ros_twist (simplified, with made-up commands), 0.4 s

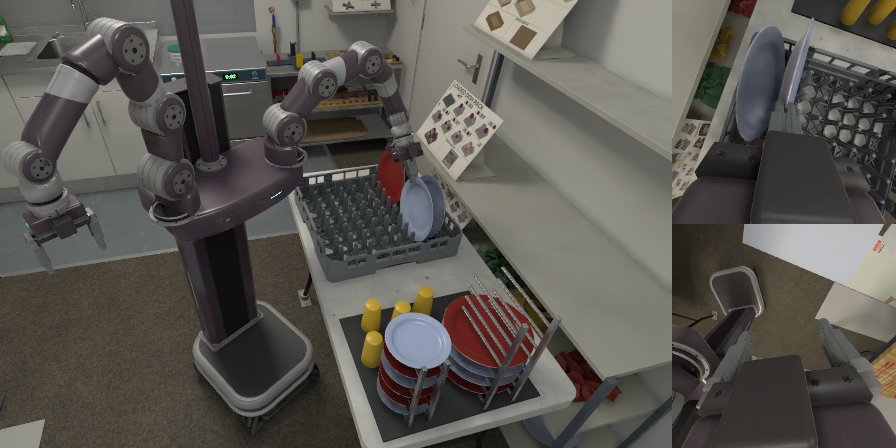R 126 -444 440, 0 -1 -100, 0 -100 1, 94. L 293 572 231, 57 -16 -81, -35 -93 -6, 3. Base. Camera 955 -538 1083, -52 56 -65, 72 70 3

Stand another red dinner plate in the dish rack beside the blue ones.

right_twist: {linear: {x: 0.000, y: 0.000, z: 0.000}, angular: {x: 0.00, y: 0.00, z: 0.00}}
right_gripper: {position: 0.094}
left_twist: {linear: {x: 0.002, y: 0.003, z: -0.016}, angular: {x: -0.01, y: 0.02, z: 0.01}}
left_gripper: {position: 0.023}
cmd_vel: {linear: {x: 0.000, y: 0.000}, angular: {z: 0.000}}
